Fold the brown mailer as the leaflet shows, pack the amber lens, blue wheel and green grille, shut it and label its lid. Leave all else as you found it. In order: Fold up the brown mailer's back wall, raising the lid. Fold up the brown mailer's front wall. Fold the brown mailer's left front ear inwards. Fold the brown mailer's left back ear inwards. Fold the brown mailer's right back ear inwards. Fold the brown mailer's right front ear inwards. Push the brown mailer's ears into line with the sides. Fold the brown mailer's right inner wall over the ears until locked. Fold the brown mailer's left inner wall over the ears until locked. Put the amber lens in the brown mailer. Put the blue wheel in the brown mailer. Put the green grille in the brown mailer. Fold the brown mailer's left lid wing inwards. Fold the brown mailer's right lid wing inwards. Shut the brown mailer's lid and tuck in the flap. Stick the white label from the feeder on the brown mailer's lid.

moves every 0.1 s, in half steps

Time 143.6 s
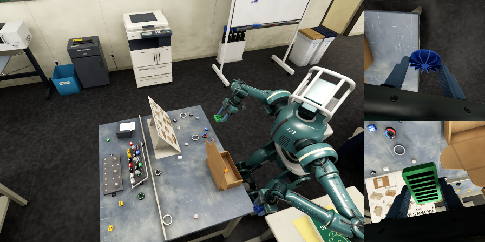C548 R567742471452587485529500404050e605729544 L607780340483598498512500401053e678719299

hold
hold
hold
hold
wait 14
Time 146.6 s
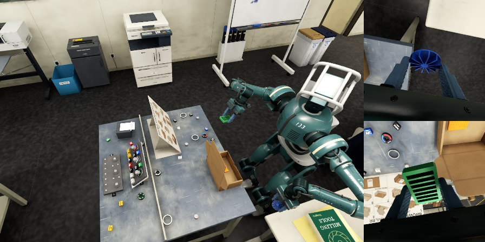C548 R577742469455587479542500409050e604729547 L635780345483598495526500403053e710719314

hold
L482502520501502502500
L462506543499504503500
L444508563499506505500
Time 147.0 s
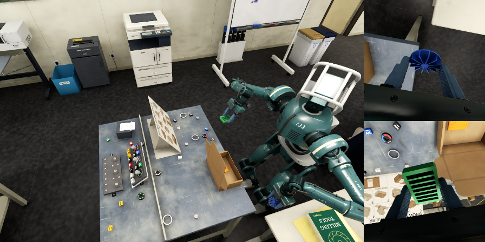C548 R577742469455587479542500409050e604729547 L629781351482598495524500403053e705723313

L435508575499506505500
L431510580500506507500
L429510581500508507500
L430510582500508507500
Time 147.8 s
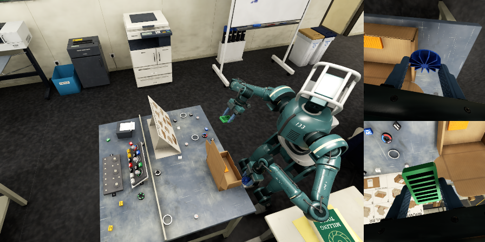C548 R577742469455587479542500409050e604729547 L599785385472596497513500401053e661744325

L427510582500508507500e417520564
L427510582500508507500
L428510583500506507500
L428510583500506507500
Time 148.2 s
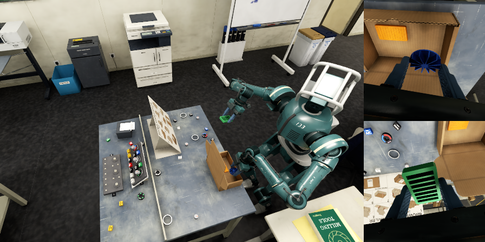C548 R577742469455587479542500409050e604729547 L584787402468595497509500400053e644748340

L430510582500508507500
L433510576500508507500
L437508571500508507500
L447508561501506506500
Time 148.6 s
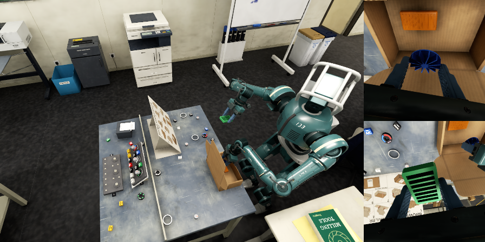C548 R577742469455587479542500409050e604729547 L570789418464593499503500400053e632749356

L458506547500504504500e475492545
L477504525
L491500508
hold
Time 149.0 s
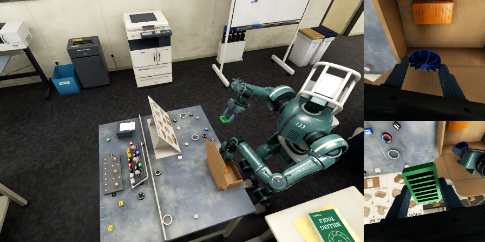C548 R577742469455587479542500409050e604729547 L566790423463593499502499400053e629748362

hold
L501520502
L500542504500502500500
L499558505
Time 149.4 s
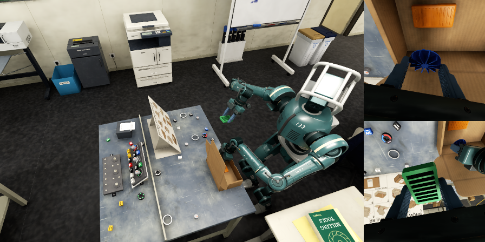C548 R577742469455587479542500409050e604729547 L565795423463593499501500400053e629750363

L496564505
L493566504
L489562502
L489552502
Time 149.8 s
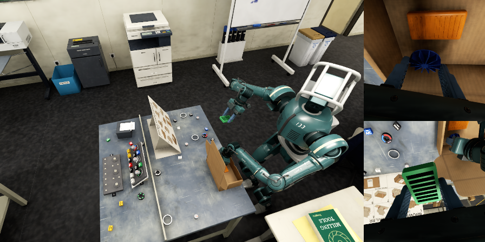C548 R577742469455587479542500409050e604729547 L564809424463593499501499400053e631755366

L491542501501502502500
L495532499
L497526499500500500511
L497514499
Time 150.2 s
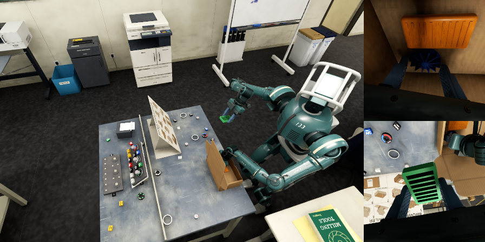C548 R577742469455587479542500409050e604729547 L563815424462593500500500400061e632758368

hold
L500500500
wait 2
R496514486492504491500 L504474500e494486490
R495528471486508480500 L510446501e492476482
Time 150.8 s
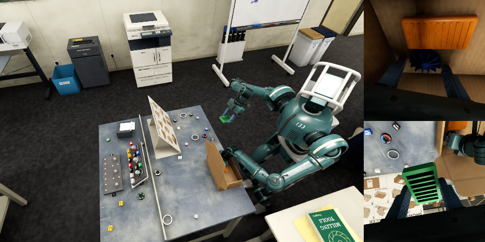C548 R577743468457587478541497409050e604729547 L563814424462593500500500400064e632758367

R493542456478512471500 L513418499e490468478
R491550445474514467500 L519404496e490464476
R489556442472514463500 L525404483501500497500e495464468
R490558439472514463500 L534418467e504468456
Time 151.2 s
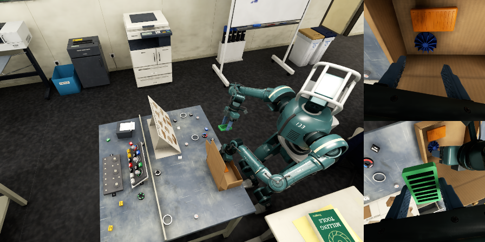C548 R575753457476591466529473408050e602737542 L567795423463593500500500400064e630751361

R491564429474516464500 L548446444500500496500
R494568418479514468500 L564472428499500494500
R496568410490510478500 L575486417500500493500
R500566408503504489500 L575486417500500493500
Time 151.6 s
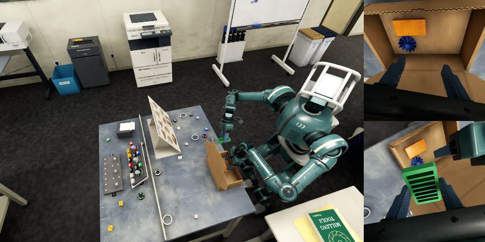C548 R574767441493589454511455411050e600747531 L579787409466594500500500400064e638748347

R504560407513500499500 L575486417500500493500
R507556405520496507500 L575486417500500493500
R510552406529492513500 L577488418500500493500e578478427
R510552406534490519500 L576488419499500494500
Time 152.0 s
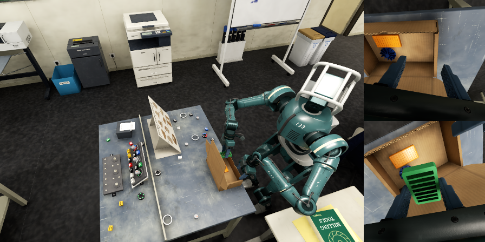C548 R575779421491594467514469406050e595749509 L595783392470595500500500400064e653745331

R511550408535488521500 L574486420499500494500
R511546412535488521500 L570488425500500493500
R509536428529490518500 L557490439
R505526449519494512500 L539492456500500496500
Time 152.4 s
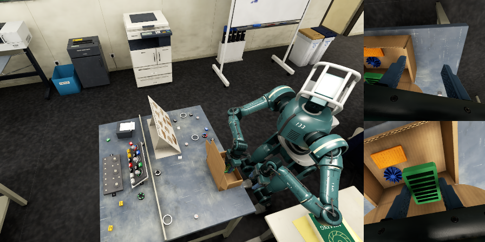C548 R578789402479597490525495403050e595746483 L610781377473596500500500400064e671739319

R502514476508496507500 L519496477
hold
R498498501500500500500
L500500500
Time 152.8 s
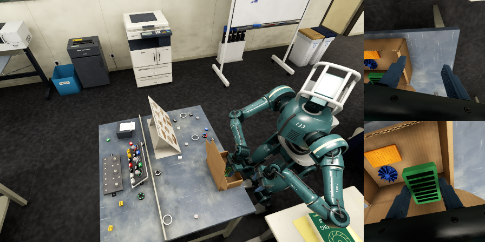C548 R578791399476597493526500404050e596745478 L612780374474597500500500400064e675738318

R500500500
hold
hold
R499520498
R499542498500498500500e504512500
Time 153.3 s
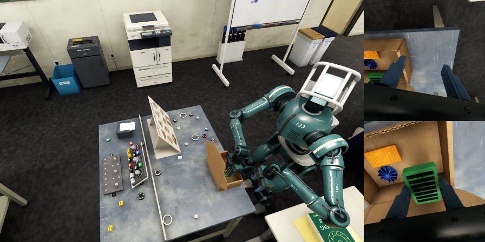C548 R578792399477597493526500404050e597746478 L612780374474597500500500400064e675738318

R498560497e507518500
R494564497500498500500
R494566497500498500500
R492562498
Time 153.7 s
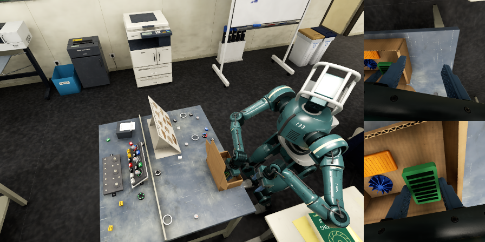C548 R577805399477597493528500404050e599750477 L612780374474597500500500400064e675738318

R493552500
R495542499
R497534499
R497526499500500500510
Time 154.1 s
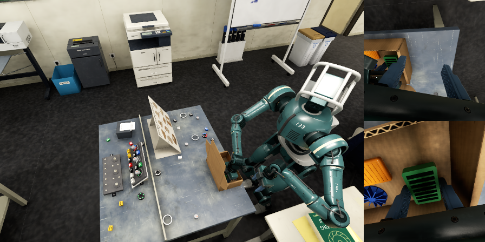C548 R576815398477597493528500404050e601754476 L612780374474597500500500400064e675738318

R497514499
hold
hold
hold
hold
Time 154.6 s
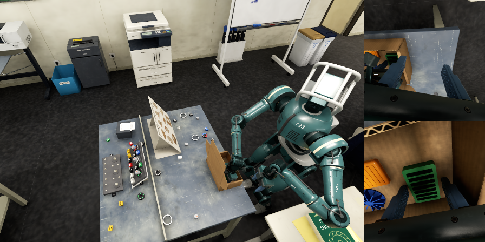C548 R576817398477597493528500404060e602755475 L612780374474597500500500400064e675738318

R503474501
R505442501
R510412501e478462510
R510398506
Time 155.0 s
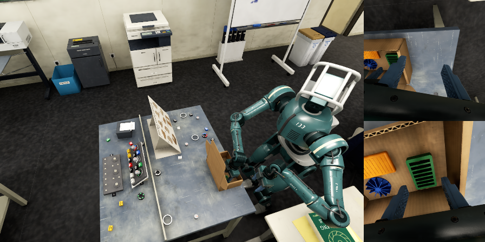C548 R577804399477597493528500404060e599751477 L612780374474597500500500400064e675738318

R509400520497510495500
R508416537495522487500
R506440554492534482500
R505462564490540478500 L497498499500498500471
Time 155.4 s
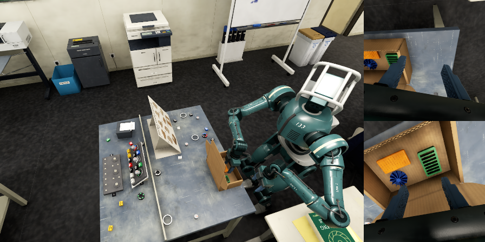C548 R579788407484598492510493401060e595746484 L612780374474597500500500400064e675738318

R506476570488542475500 L480496486506490499500
R506476570488542475500e496512572 L461490472513480499500
R508476569489542477500 L438486457518468499500
R507474568489542477500 L427482450522462499500
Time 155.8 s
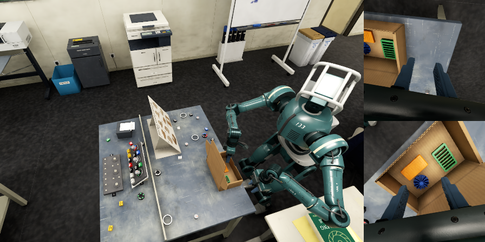C548 R580782422498599485477485404060e594749499 L603778367475597506517510402035e675737318

R504474567489542477500 L424482449525460495500
R498472568488542475500e508502577 L430482455528460493500
R491470568485540474500e506488582 L439484463529464490500e475496508
R482464564482540473500e511488579 L449486472531466486500
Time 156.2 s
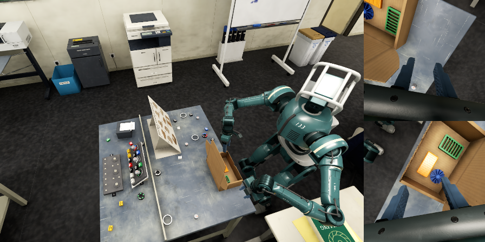C548 R579776436510596474447483417060e596750515 L589774358478596519544528415035e670737319

R466458561480538474500 L457488478533470485500
R450454557478534474500 L463492484534472483500
R434448545473530474500 L469492490536472482500
R423448531471528473500 L474492494537474481500
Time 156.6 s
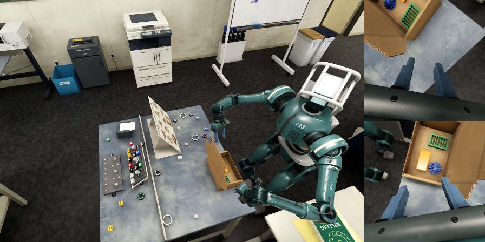C548 R567765447519587454425483436060e599748526 L581772355484590540565540435035e664738322

R425452511472530475500 L476496495537474481500
R435460492474534476500 L475498496536474482500
R446470471478536474500 L475498496536472482500
R458480455482536473500 L473498497536470482500
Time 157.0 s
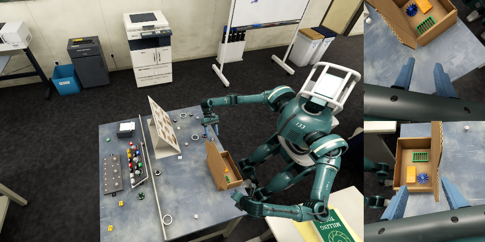C548 R554758444521573435409490459060e597747524 L576771354485578560581544462035e659740325

R474500443487530478500 L471500498533470481500
R487518438491522484500 L471500498534470483500
R501536442 L471500498532468484500
R508540449499504498460 L471504498531466482500
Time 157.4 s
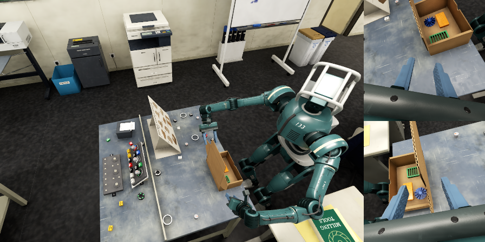C548 R552762432519567428404497472060e596750516 L570771354479564574592539492035e655743328

R508530465500502500460 L471502498531466482500
R505520481500500500460 L472504500532468484500
R504514486500500500460 L472504500532466484500
R504514486498500501461 L471504498531466482500
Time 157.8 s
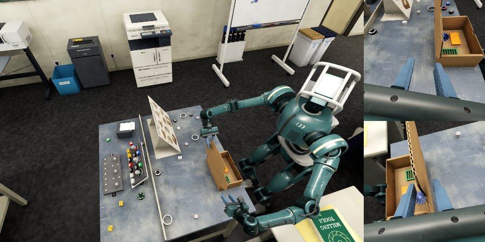C548 R553766427519567428404498473026e597753513 L564772354468549581594525523035e654747331

R505512485 L471504498529466483500
R505512488 L471504503530466485535
R502508492 L472504516529470486500
L474502531524474486500
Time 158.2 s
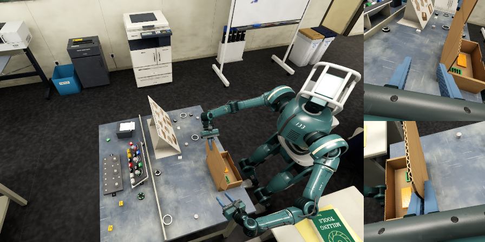C548 R554768425519566428404497472003e597754512 L558773356454536581588507547051e655752332

L482502552514484492500e516516500
L497502567505496497500
L523502563500506500500
L542502556498512501500
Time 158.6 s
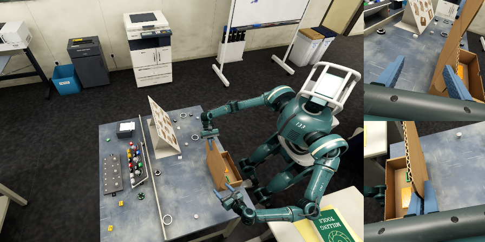C548 R554768425519566428404497472003e597754512 L560773368453534582587503549070e659755332

L542502556500518500500
L531502572500522500471
L508502581500522500500
L490500575500520500500
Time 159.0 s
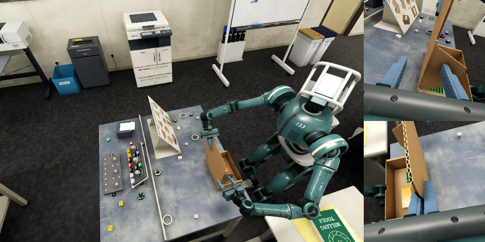C548 R554768426519567428404497472003e597754512 L564773381465534587593502536056e660757333

L482500568500518500500
L481500562500516500460
L486498540500510500460
L495496519500504500466
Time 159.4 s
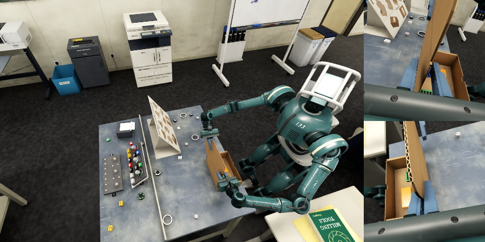C548 R554768426518567428404497473003e597754512 L561773392474534590596502527020e651757339

L501496506
L502496503
L502496503
L500496504
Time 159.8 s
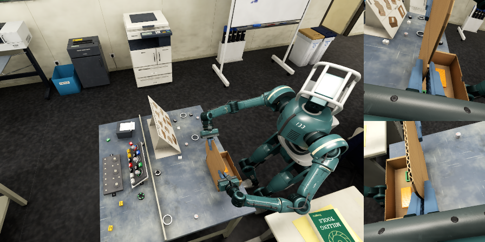C548 R554768425519566428404497473003e597754512 L562773392474535590596503526008e651757339

L500496504
hold
L498496504
hold
R502500499503500501532
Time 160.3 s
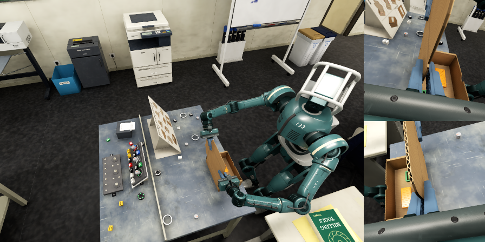C548 R554768426519566428404497472003e597754512 L562773392474535590596503527008e652757339

R498490513
R491478533498502501500
R480482560490508499500
R471496582482512497500
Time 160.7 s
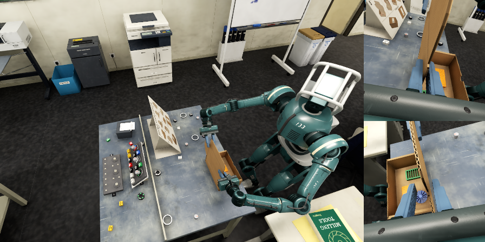C548 R552765432517565426403497475034e598753517 L562772393474534590596502527008e652757339

R465510595475516496500
R460520595473518497500
R450526580471520498500
R438530557468520498535
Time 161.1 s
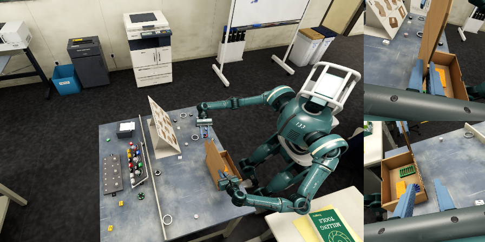C548 R543768451508549413401495488035e605759528 L562772393474534590596502527008e652757339

R434532518471518498500
R442528483476514498500
R477516453
R518506439496502500500
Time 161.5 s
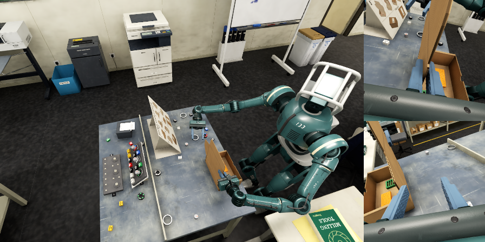C548 R532774450500533406400496499063e605762521 L562772393474534590596502527008e652757339

R549502449500496500500
R566504466500490500500
R568504470500484500500
R566502455502478499472
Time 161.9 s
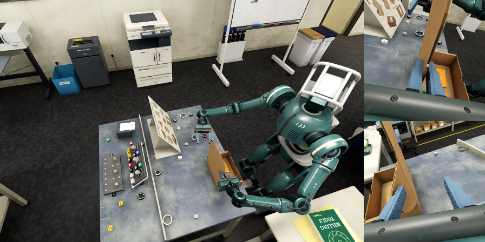C548 R544774442505533406400495493069e609767522 L563773392476535591597502525008e651757339

R552502438502476499500 L495498507501494502500
R534502432501478502500
R523502431500482500500
R514498436500486500460
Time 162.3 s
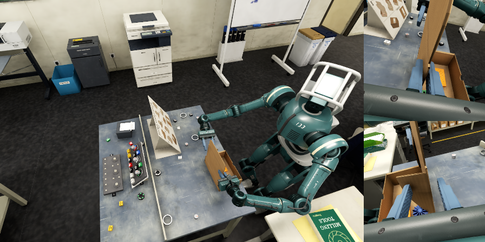C548 R552775429520534408403496477042e607767514 L562772392473534590596503528008e652757338

R509496460500492500460
R508496482500496500467
R506498494
R507498496
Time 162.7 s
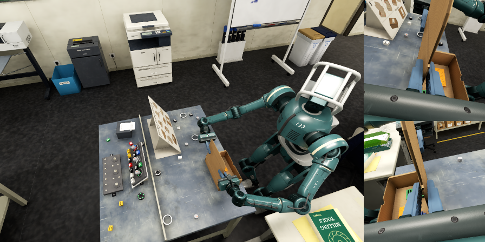C548 R554774424524534409404496473011e605766510 L562772393473534590596503527008e652757339

R505496497
R502496496501504502500
hold
R500498496
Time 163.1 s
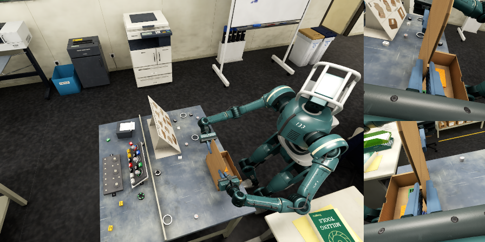C548 R555774424525534410404496472008e605766510 L562772392474534591596504526008e652757339

hold
hold
R508500498497504511500 L507504505497496506500
R517500502494504522500 L517506509494496517500
R525504504492504530500 L525508511493498527500
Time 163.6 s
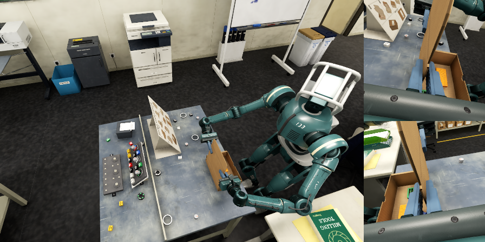C548 R557774424523534409405489472008e607768513 L564772393472533590596510526008e655759337

R528506505490504534500 L528510512490498531500
R531510505487502538500 L532514511489498537500e552518479
R533512504489502541500 L535518512490498538500
R535516505489502541500 L535522512491498540500
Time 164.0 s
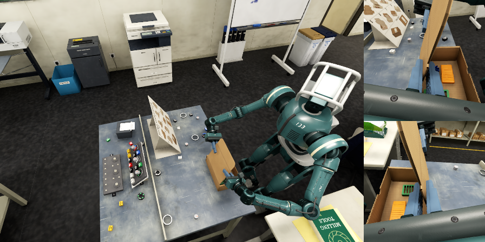C548 R563776426514532406411464474008e615775519 L571774395464532588590536524008e665762334

R534518506487502542500 L533524513489498541500
R529520506488502539500 L528524512490498538500
R525520504489502537520 L525524511491498536500
R522518501490502531500 L521522509492498530500
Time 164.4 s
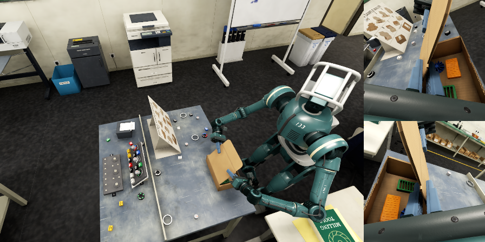C548 R569780428505528404424439478010e625781524 L577779396456527585576562520008e675768333

R518514503492502526500 L517520506493498525500
R509504523 L511514503497500515500
R500494544499502503500
R497484562506510490500
